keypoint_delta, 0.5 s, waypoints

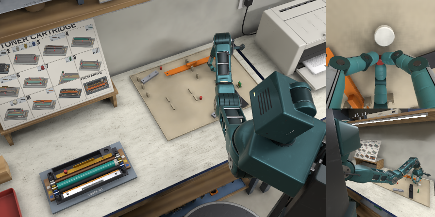R 282 1226 1140, 0 100 0, -31 0 -95, 7, tips 0 -12 152, 9 5 152, -11 6 151. Base. Camera 1252, 2 80 60, 100 -3 0

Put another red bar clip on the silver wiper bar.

R482422474496501494501501507t500508496i490494494m509494495 B500500500
